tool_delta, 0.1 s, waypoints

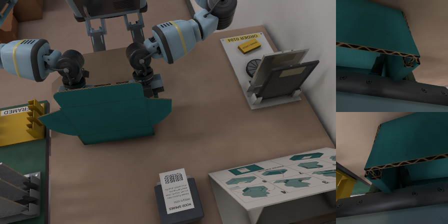R -308 779 421, -4 91 -41, 99 9 10, 31. L -57 779 462, 18 91 -37, 97 -11 20, 31. Base. Camera 799, 0 87 50, 100 0 0

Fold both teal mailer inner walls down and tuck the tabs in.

R497501505501501500499 L497500506501501500499 B500500500
